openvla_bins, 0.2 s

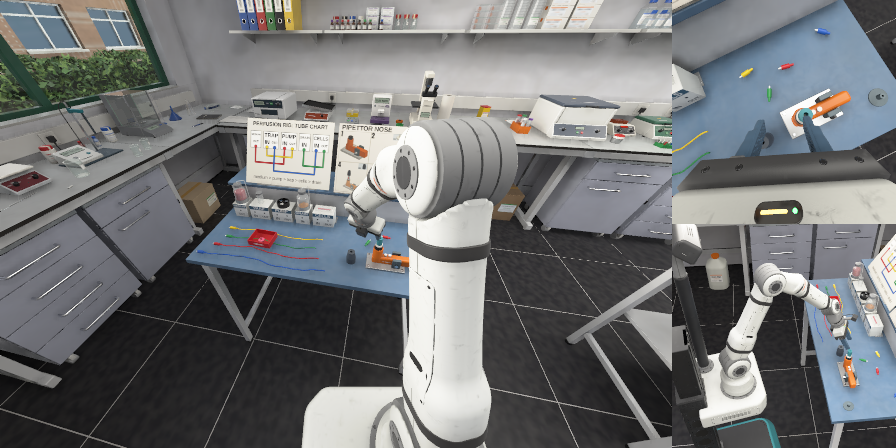R 123 34 805, 25 41 88, 84 35 -41, 54. Base. Head 0 40. Camera 1546, 0 -77 -64

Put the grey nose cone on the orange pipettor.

112 133 134 110 123 139 124 128 128 128 128 128
